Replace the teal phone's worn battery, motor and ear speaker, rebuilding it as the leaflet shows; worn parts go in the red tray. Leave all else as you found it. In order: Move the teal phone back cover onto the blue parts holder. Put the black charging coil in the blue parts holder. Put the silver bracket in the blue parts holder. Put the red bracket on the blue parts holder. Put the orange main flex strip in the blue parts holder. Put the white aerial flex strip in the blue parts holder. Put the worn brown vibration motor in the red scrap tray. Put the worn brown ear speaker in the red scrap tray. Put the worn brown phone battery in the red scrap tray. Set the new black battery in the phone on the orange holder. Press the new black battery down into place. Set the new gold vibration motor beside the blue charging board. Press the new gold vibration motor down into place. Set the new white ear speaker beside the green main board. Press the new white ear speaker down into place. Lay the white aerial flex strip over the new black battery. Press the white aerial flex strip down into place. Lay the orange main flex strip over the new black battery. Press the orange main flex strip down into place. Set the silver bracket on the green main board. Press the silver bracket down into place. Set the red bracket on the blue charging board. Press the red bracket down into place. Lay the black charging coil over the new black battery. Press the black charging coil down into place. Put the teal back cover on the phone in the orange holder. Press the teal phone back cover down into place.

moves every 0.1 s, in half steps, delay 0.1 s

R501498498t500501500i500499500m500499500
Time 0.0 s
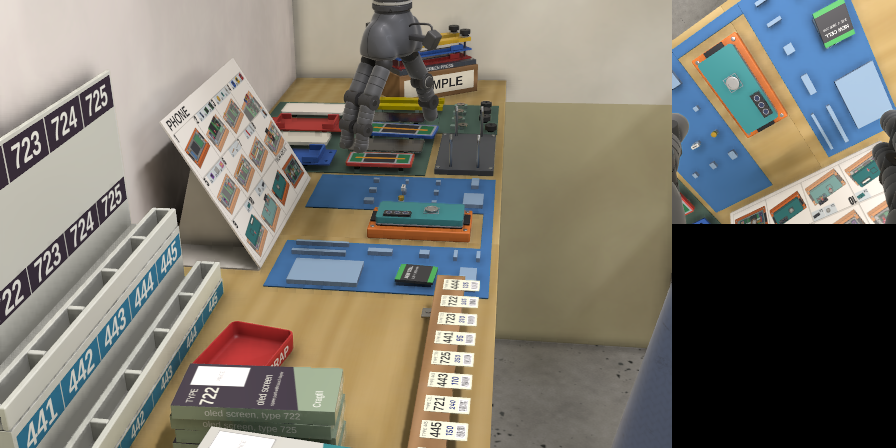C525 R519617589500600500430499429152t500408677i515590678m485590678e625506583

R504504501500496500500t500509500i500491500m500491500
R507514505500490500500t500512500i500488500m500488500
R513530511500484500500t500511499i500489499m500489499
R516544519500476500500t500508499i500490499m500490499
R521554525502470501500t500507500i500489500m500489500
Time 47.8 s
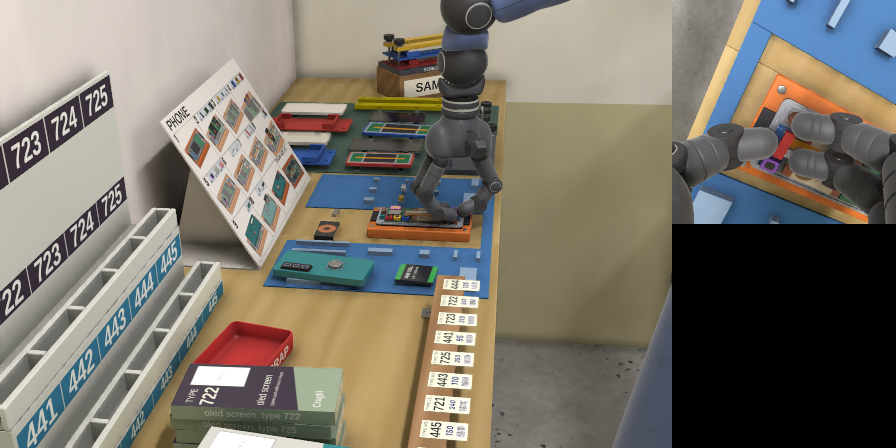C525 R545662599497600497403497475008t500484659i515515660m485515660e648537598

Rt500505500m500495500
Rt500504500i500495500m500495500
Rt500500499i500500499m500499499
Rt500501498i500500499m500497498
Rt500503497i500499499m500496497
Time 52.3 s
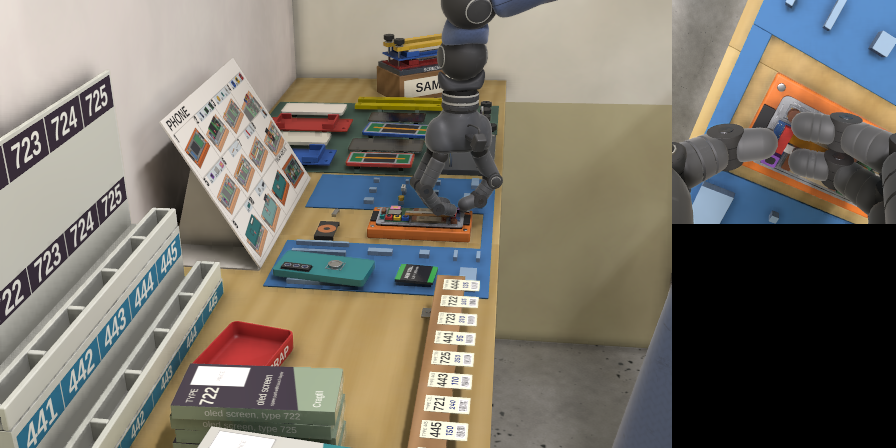C525 R545660599497600495403496475009t500483658i515515660m485515660e649536597

R500508496
R499508497
R501506498
hold
hold
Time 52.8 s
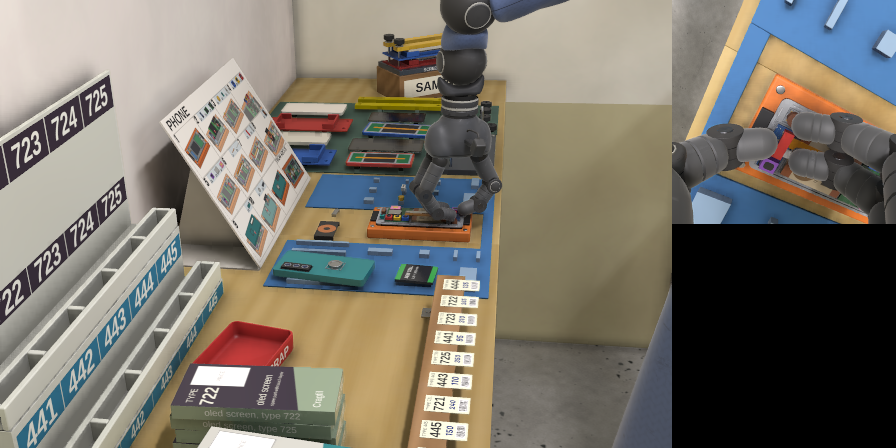C525 R545662599497600495403496475009t500483658i515515660m485515659e649537598

Rt500504500i500496500m500497500
Rt500505500m500496500
R501498498501502498500t500505500i500496500
Rt500504500i500496501m500496501
Rt500504500i500496501m500496501
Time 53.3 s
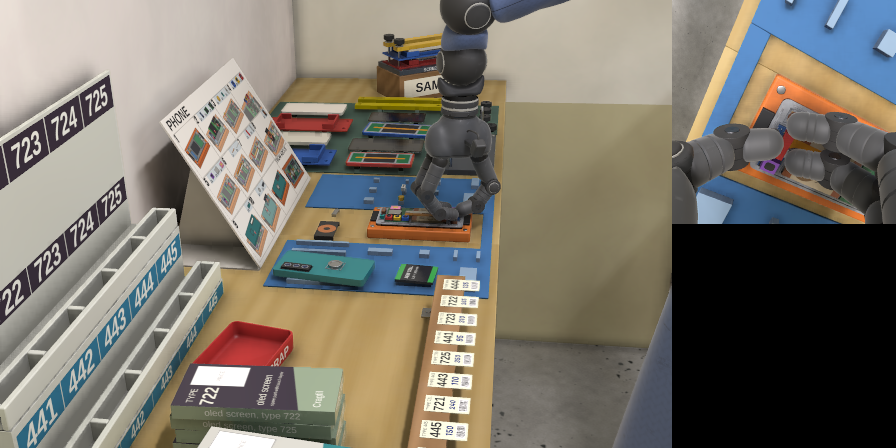C525 R545662599497600496403496476000t500488659i515510660m485512660e648537598

Rt500500499i500501500m500500501
Rt500502497i500500498m500498498
Rt500505496i500498498m500496497
Rt500507495i500495497m500494496
Rm500494497
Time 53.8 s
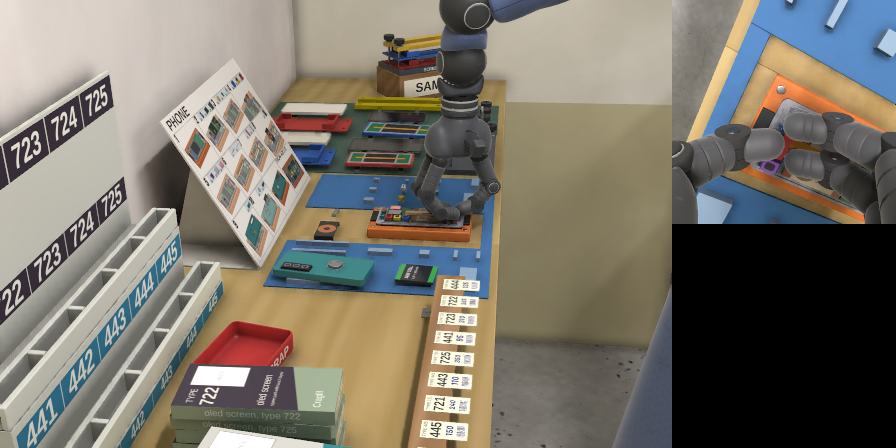C525 R545662599497600496403496476000t500489658i515507658m485512659e648537598

Rt500508496m500493497
Ri500498500
Rm500492497
Rt500503498m500496499
Rt500501499i500501501m500498500
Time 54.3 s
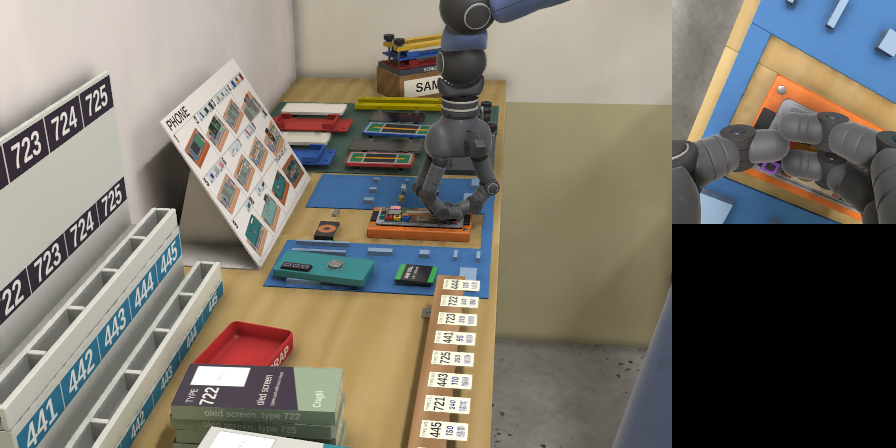C525 R545662599497600496403496476000t500492657i515505657m485509659e648537598

Rt500501500
R499496497t500501500
R499494497i500501501
R499492497
R501492498
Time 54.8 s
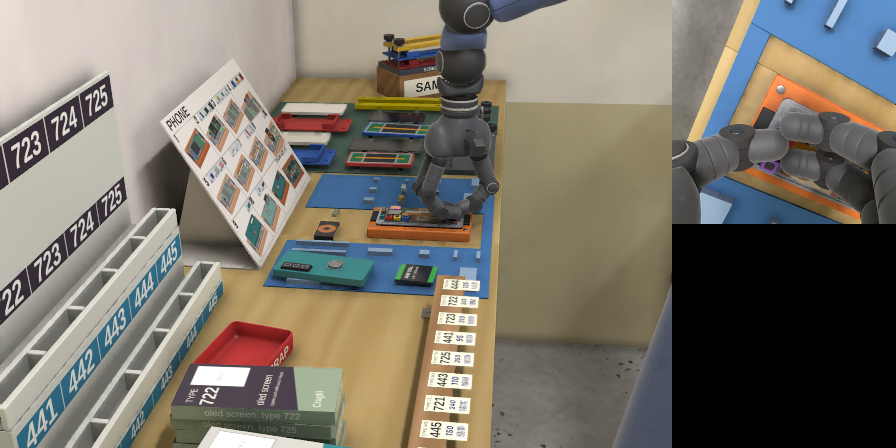C525 R545661599498600496403497476000t500492658i515506658m485508659e648537598

R501492496
R500492496
R499492497
R501492498
R501492498
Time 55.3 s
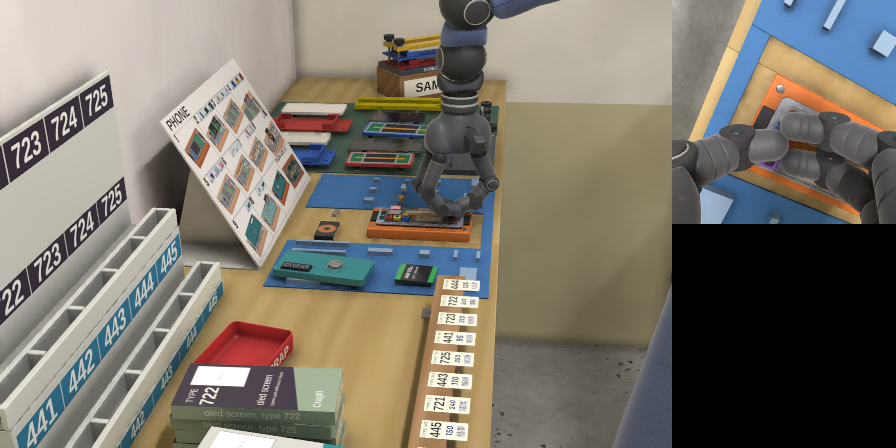C525 R545660599497600496403496476000t500492658i515507659m485509659e648536597

R499490497
R500486496502500501500
R501484496
hold
hold
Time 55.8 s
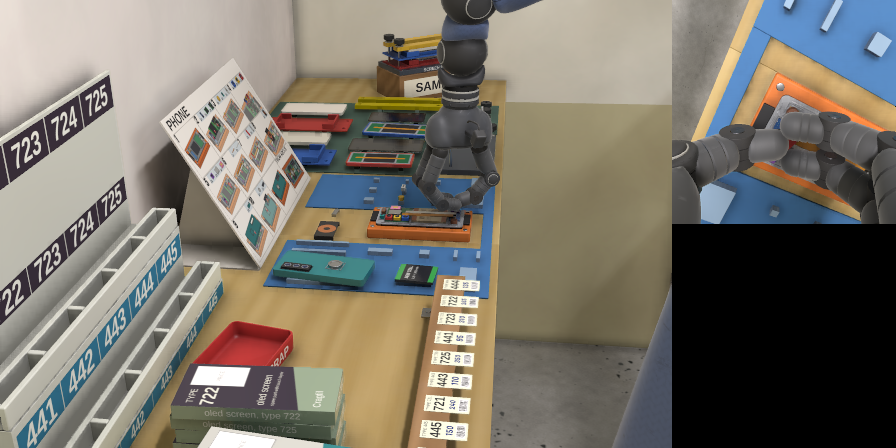C525 R545658599497600496403496476000t500492658i515507659m485509659e649536597

hold
R504490508
R511484523
R522486544e520500499
R531494565e523504500
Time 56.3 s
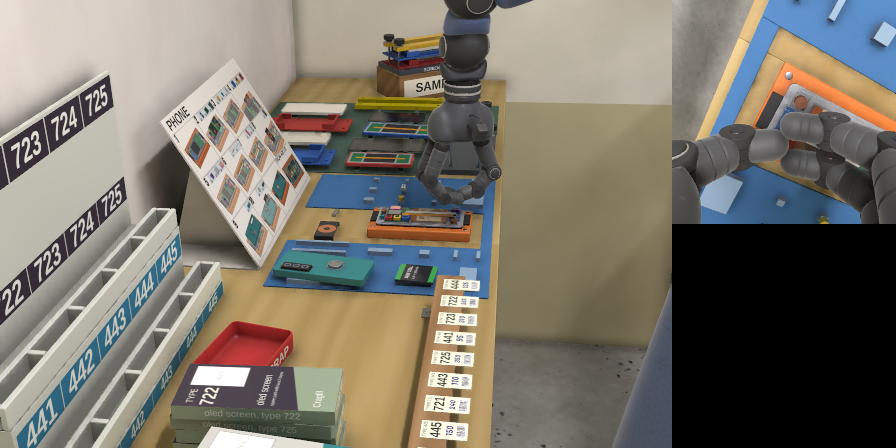C525 R548656605497600496403496476000t500492658i515507659m485509659e652535597

R537496580e525510501
R539500585e521512501
R533512572e514516503
R523526553e504520506
R515532529e499526508
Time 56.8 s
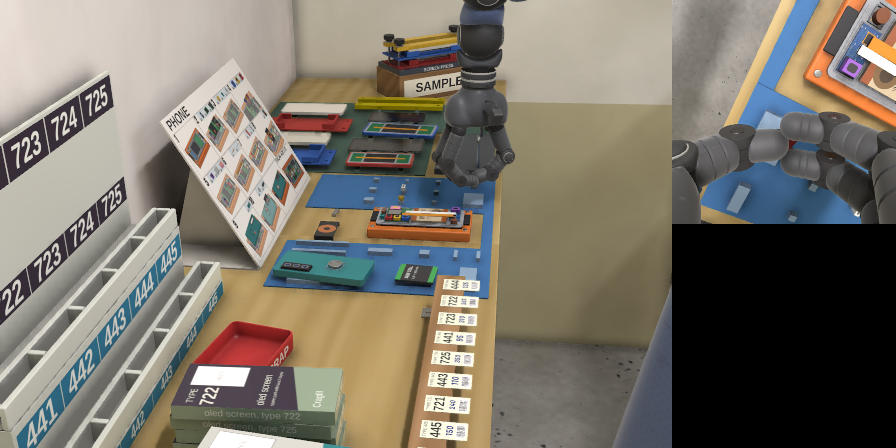C525 R557659625497600496403496476000t500492658i515507659m485509659e657538597

R505526508e501530509
R501514498e502524507
hold
hold
hold
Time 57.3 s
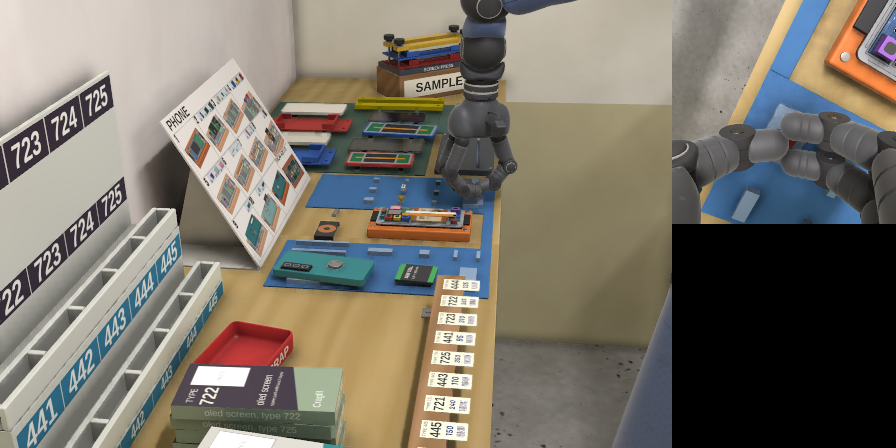C525 R558664627497600496403496476000t500492658i515507659m485509659e658542598

R497500497
R497504497
R500506496
Rt500501499
R501500498t500498500i500502501m500501500
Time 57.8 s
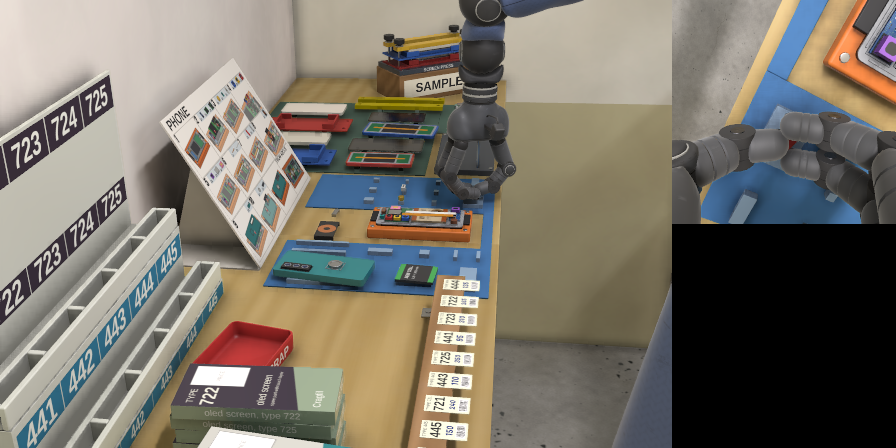C525 R557665626497600496403496476000t500492658i515507659m485509659e657543598

R499498497t500494500i500506501m500505500
Rt500491501i500509501m500507501
Rm500506501
hold
Rm500502500
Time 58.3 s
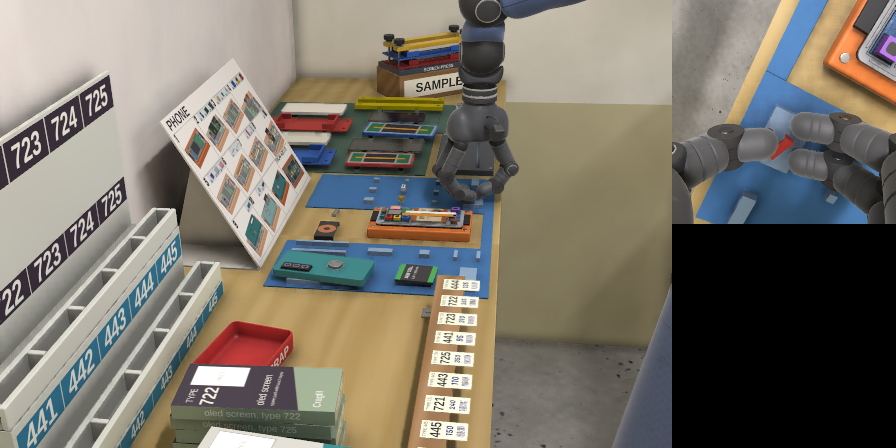C525 R557665626497600496403496476009t500483659i515515660m485515660e657543599

hold
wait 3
R501498498
R501500498
R501502498
hold
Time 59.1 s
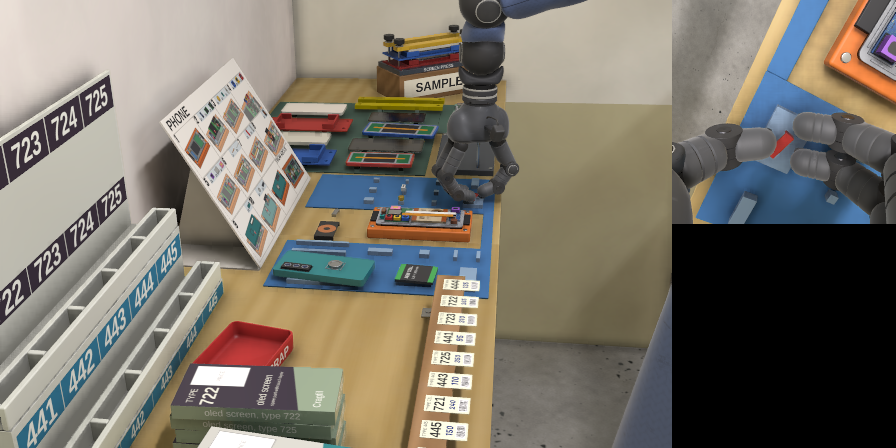C525 R557666626497600496403496476011t500483659i515516660m485516660e657543599

R499498497
hold
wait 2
R501490496
R501484496
R499482497
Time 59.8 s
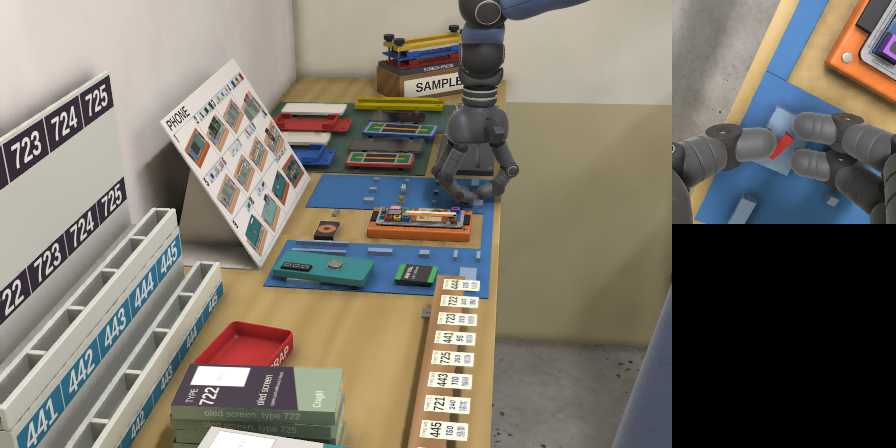C525 R557665626497600496403496476011t500483659i515516660m485516660e657543598

R499484497
R499484497
R501484498
hold
hold
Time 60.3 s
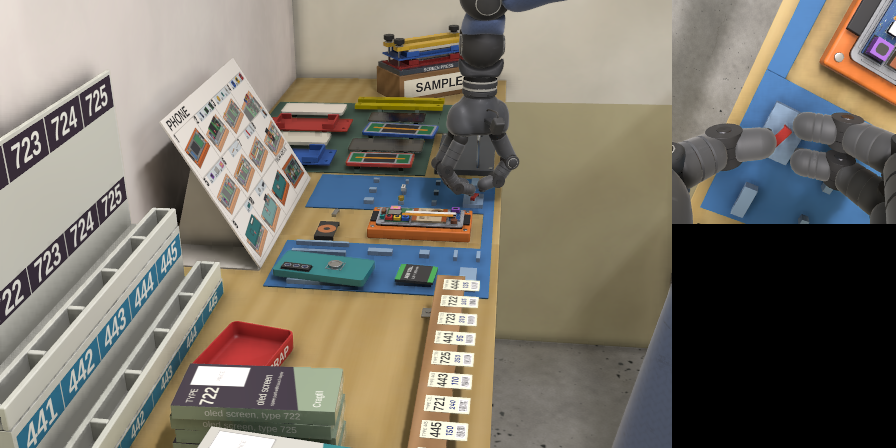C525 R557662627497600496403496476011t500483659i515516660m485516660e658542598

hold
R498482493
R494468487500496500500t500501500
R488470481500484500500t500503499i500499499m500499499
R484484475499472497500t500502500i500498500m500498500e473484498
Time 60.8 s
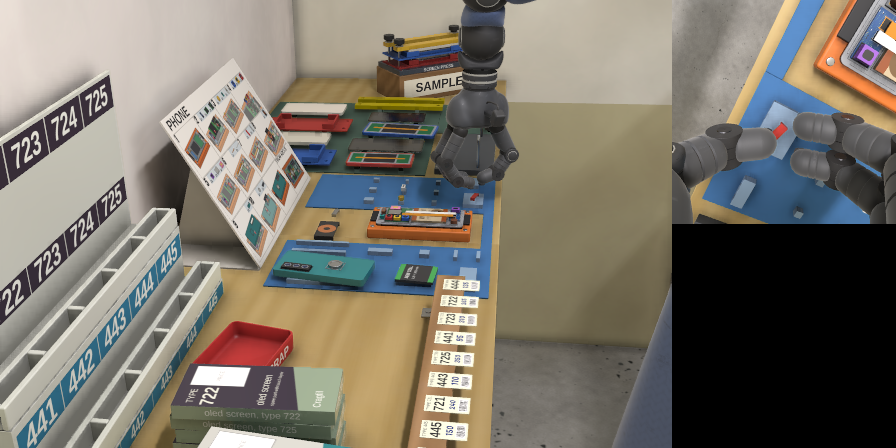C525 R556657624497600496405496470009t500484658i515516660m485516660e657540598

R480492469497468497500t500502500i500499500m500499500e464484499
R475496465496466499500t500503498i500498499m500497499e464488499
R473496462496466499500t500499500i500501500m500501500
R475496463496466499500t500499501i500500501m500500501
R475496463496466499500m500500501
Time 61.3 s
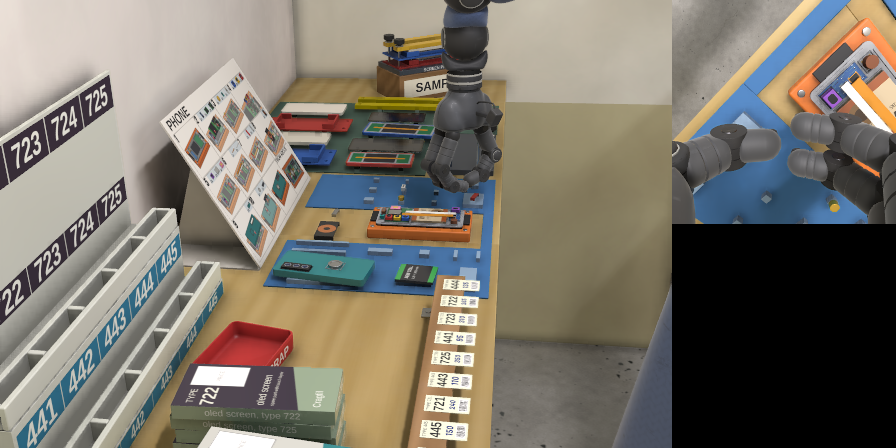C525 R549657616501600493419497442007t500485658i515515659m485515660e648535597

R475496463497464497500
R474496461497464497500
R474496461496466499500
R473498462496466499500e461488496
R476498466496466499500e457486495
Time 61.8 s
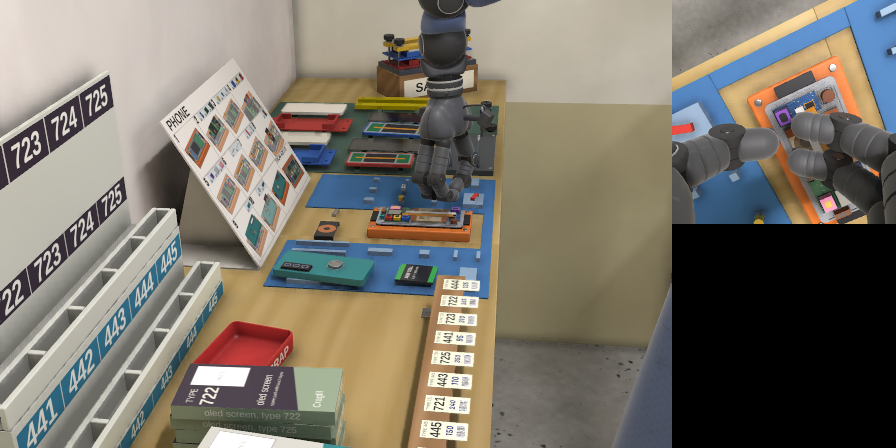C525 R543657606506599491443496418007t500485659i515514660m485514660e638531596

R478500466496466499500
R481504472498470499500
R486514480498482499500
R494520487
R498514493500500500500
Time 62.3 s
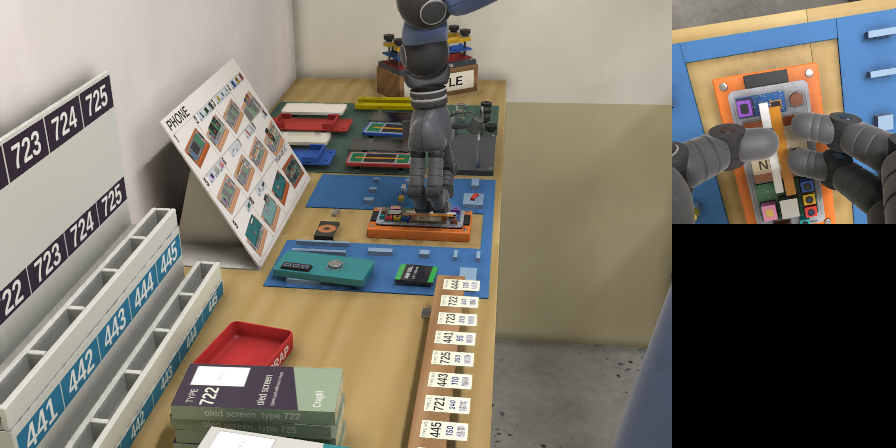C525 R538660600509599490462495408007t500485659i515514660m485514660e630531596

hold
hold
hold
hold
R501502498
R503506499500502500500
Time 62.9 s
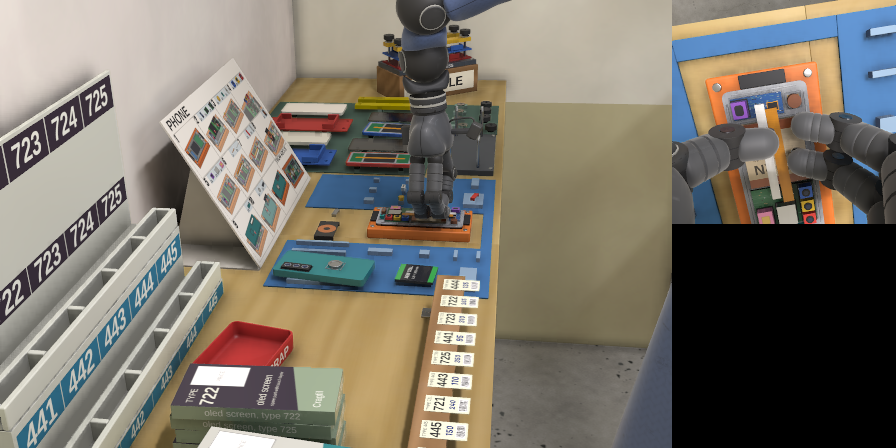C525 R538661600509599491461495408007t500485659i515514660m485514660e630531596

R503506499
R501504498
R502502501
R501502503t500499501
R501502503
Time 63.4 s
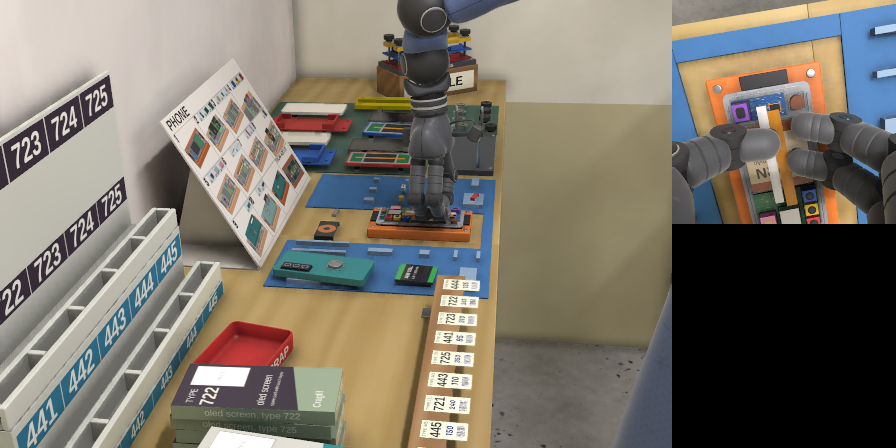C525 R538662600508599491461495408006t500486658i515514660m485514660e630532596

R501502503
R503502503t500497502
R502502505
hold
Rt500497502
